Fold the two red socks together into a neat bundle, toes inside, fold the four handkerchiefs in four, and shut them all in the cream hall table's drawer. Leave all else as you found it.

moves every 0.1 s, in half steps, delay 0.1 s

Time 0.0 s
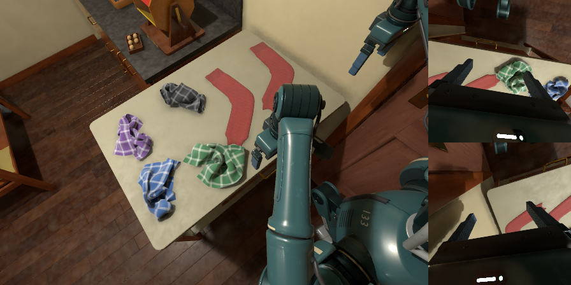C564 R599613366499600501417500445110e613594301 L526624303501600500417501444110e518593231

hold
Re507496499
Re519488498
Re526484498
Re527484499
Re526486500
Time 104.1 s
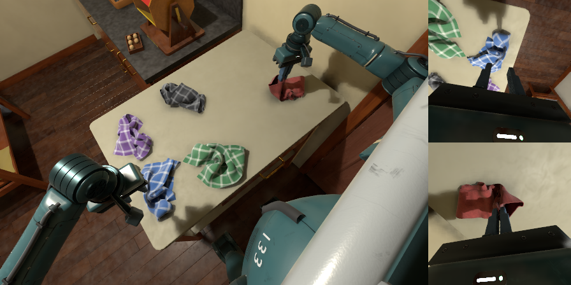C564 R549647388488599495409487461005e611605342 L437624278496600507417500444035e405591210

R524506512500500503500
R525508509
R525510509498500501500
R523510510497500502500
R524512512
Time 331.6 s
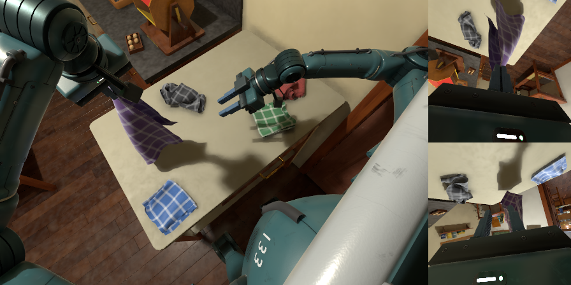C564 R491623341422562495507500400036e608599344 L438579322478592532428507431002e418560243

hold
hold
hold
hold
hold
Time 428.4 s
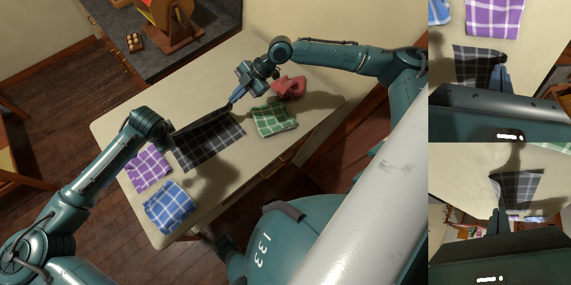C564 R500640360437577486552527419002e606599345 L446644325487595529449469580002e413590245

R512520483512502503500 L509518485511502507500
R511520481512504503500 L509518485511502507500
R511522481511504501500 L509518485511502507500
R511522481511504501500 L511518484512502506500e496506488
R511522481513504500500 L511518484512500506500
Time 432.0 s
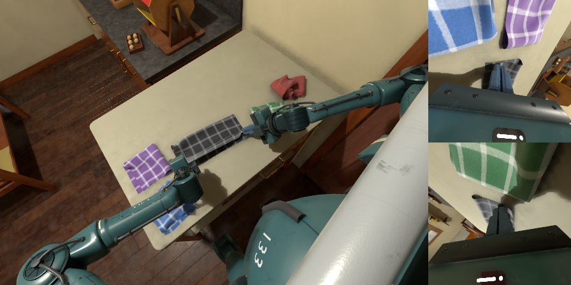C564 R511662342441576528541558430002e616608338 L455663310470578555461438568002e411604237

hold
R500502500
R500502500500500500510 L500500500500500500510
R500500500500500500507 L500498500500500500507
R500496500500500500510 L500496500500500500508
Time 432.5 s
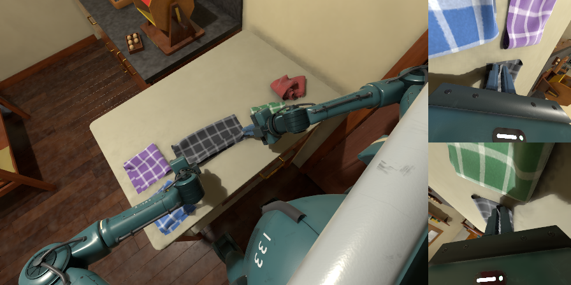C564 R511663342441576529541558430009e616608338 L455663310470578555462437568011e411605237

R500494500 L500494500
R500494500 L500494500
R500494500 L500496500
hold
R500500500
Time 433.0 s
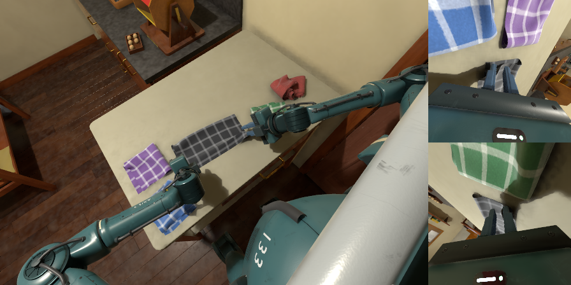C564 R511662342441576529541558430016e616607338 L455662310470578555462437568016e411604237

hold
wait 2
R504500492499502496500 L504500492496500498500
R511500484495504491500 L511500484494500495500
R512500483494504489500 L512498483492500496500
R511500484494504489500 L512498483492500496500
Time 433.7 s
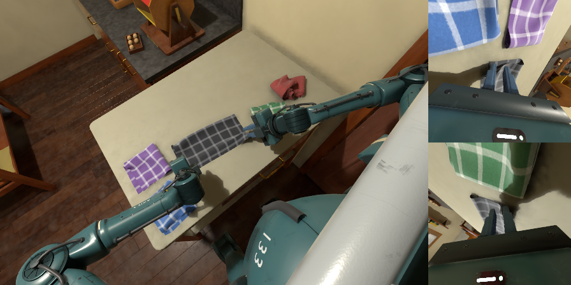C564 R513662340445579528542555428016e616607339 L457662308471580553460440569016e411604237

R509496483495504486500 L512496483487500493500e498486504
R511494481491506482500 L512494483483500491500e496480505
R511494481490506480500 L513494485483500491500
R509492483490506480500 L512494486483500491500
R507484489491506482500 L507486489484500489500
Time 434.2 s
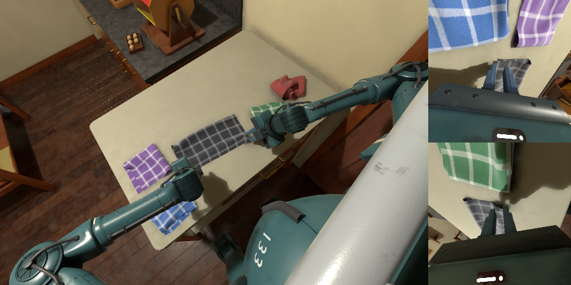C564 R516660335459588525546543422016e611607341 L460661303477588541457453577016e411601238

R504478495491504485503 L504478495485500491503
R500476497492502486500 L502476496487500493500
R500474497492502486500 L503474498487500493500
R500472497490502487500e477480513 L502472499487500493500
R502474496491502489500e480482510 L503474498487500493500
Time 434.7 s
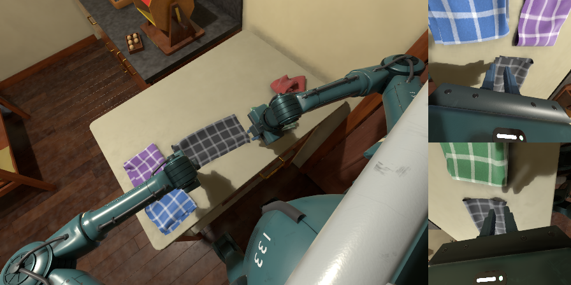C564 R516654333472594518548530418019e604605345 L461654302485594529453467582019e410596238

R500486497497502492500e483488508 L502484499
R502496499e492496503
L500500500
R500500500
R501498504497500500503 L501500502499498498503
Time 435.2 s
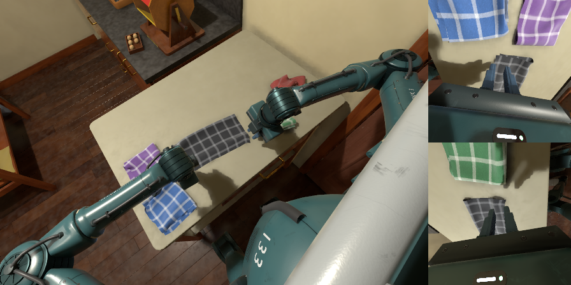C564 R517651333477596516548526416019e601602347 L462652302487596525453472583019e411594239

R509490518493504498500 L510496510494488492500
R520480532486508495500 L519492518489476486505
R525476542484508495500 L524490522488472484500
R525476542484508495500 L524490522488472484500
R524474540484510495500 L526490523488470484500
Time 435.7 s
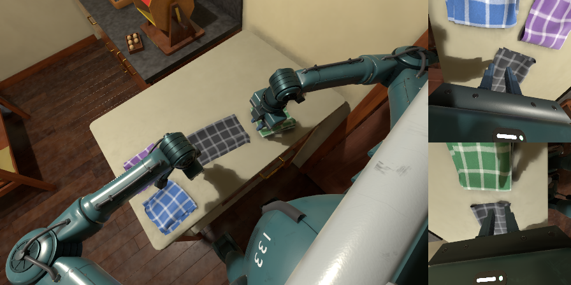C564 R521647340480598507545515412022e605599346 L466650306493599516437484576024e413594245

R525474542484510495503 L526488523486470483504
R525474542484508495500 L526488523486472483500
R525474542485508494500 L525490526489472486500
R522478541490512497500 L529498531494468492500
R522484541497516500500 L535504539496466498505e534498544
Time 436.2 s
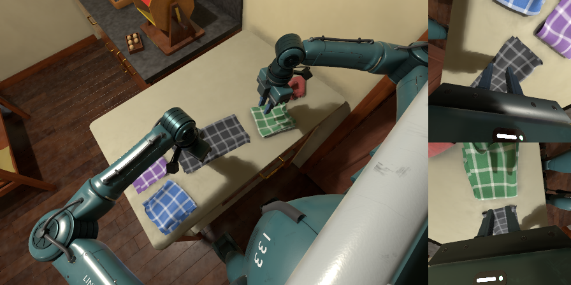C564 R527640351485599494537500407025e609596344 L473647312505600504417502556028e418596253

R523486543500518500500 L539506543497466500500e541496549
R522488541501516502500 L538506542498466501500e541498546
R522488541500516503500 L538508542497464502500
R520486542500516503503 L538506542497464502505
R522486544500518500500 L539506543498466501500
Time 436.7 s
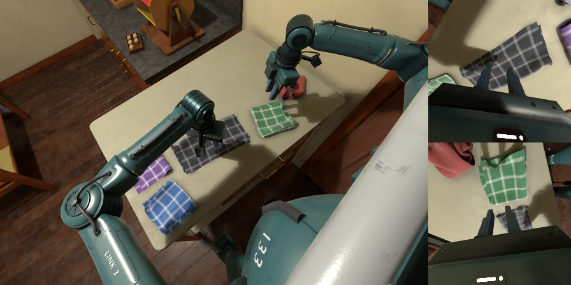C564 R533636363482598496522500402026e613594343 L483649324503600501403502526037e429596266

R522486541500518500500 L538508542500466503500
R522486541500516503500 L538506542500464503500
R521488540500516503500 L539508541498466501503
R513490533501518502500 L537514537498468501500
R504494525500520500500 L534520534500470503500
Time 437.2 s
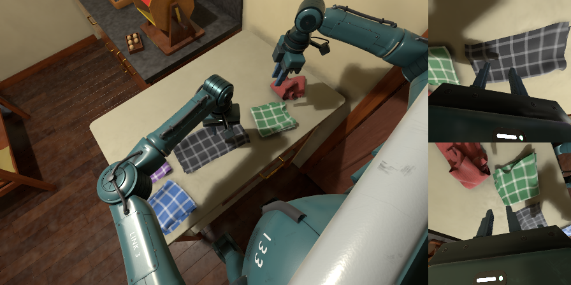C564 R539633374480598498506499400028e615593342 L494651335500600499400500493041e443596276

R499494521500520500500 L533522533501472502500
R499494521501522502500 L533522533501472502500
R500494523501522502500 L533522533500472503500e556502520
R500494520501520502503 L533522533500474503503e562500521
R500494520500520500500 L533522535501474502500
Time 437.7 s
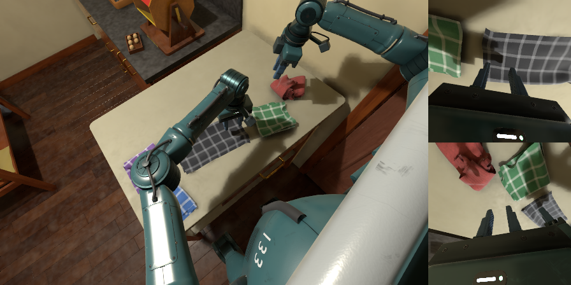C564 R539631380480598502486499401029e614593342 L503657344498600498406497467041e458599283

R500494520500520500500 L531522529501474502500
L519514518500484500500
R500500503
hold
hold
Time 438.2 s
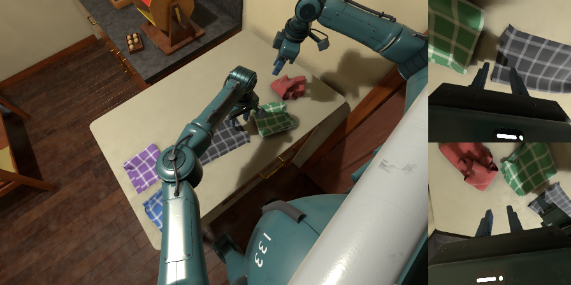C564 R539630383480598505476500403031e613592343 L508660349497600498412497453044e470600286

hold
hold
R500500500500502500500 L500508497
L504518495
L504524492
L504522492
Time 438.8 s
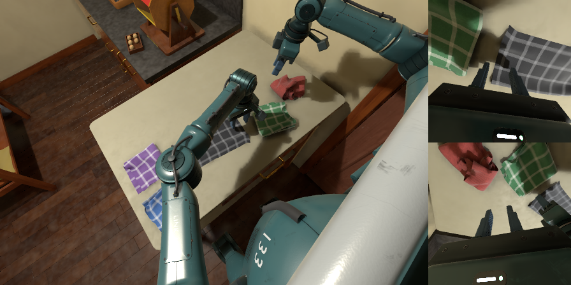C564 R539630383480598505475500403031e613592343 L508663348497600498412497454044e469601286

L502512496
L502504499
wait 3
L500502500
L500506500
L500510500
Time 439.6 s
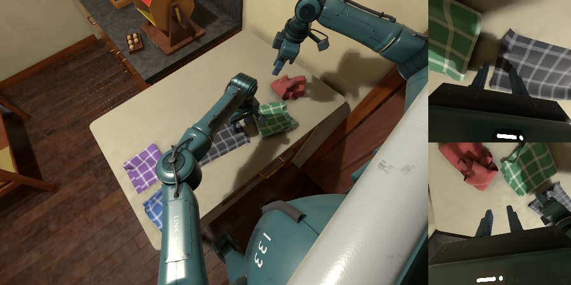C564 R539630383480598505475500403031e613592343 L508665347497600498412497453044e469603285

L500510500
L500508500
L500508500
L500500500
hold
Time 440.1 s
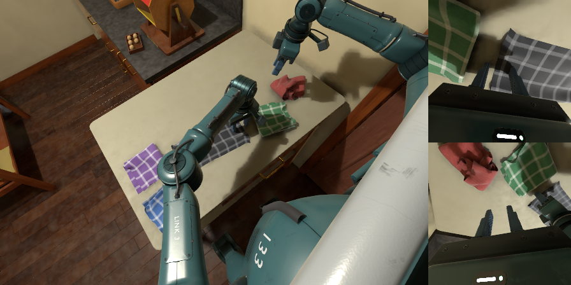C564 R539630383480598505475500403031e613592343 L508667347498600498411497454044e469604285

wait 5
L500504500
L500506500
L500510500
L500508500500498500495
L496508498
L495508496500500503489
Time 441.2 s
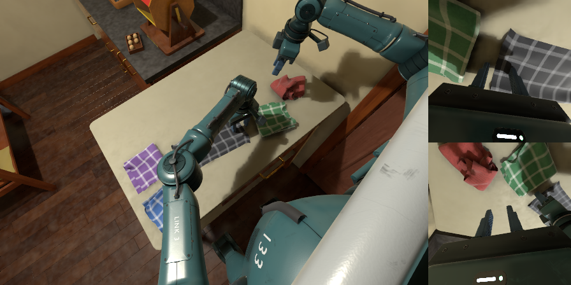C564 R539630383480598505475500403031e613592343 L509667347498600498412498453040e469604285

L492508496
L492508496498500501494
L491508495
L492508496500500500492
L489508496
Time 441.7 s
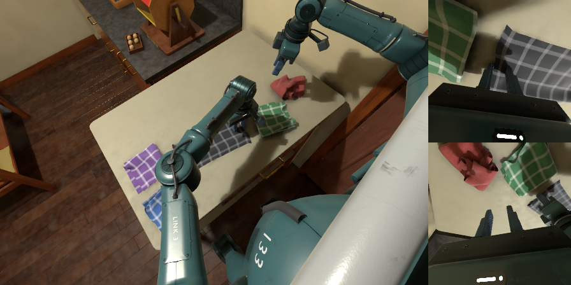C564 R539630383480598505475500403031e613592343 L507667347497600498412496453024e468604285

L493508498500500500495
L493508498
L495508496500500500494
L492508496
L495508496499500498497
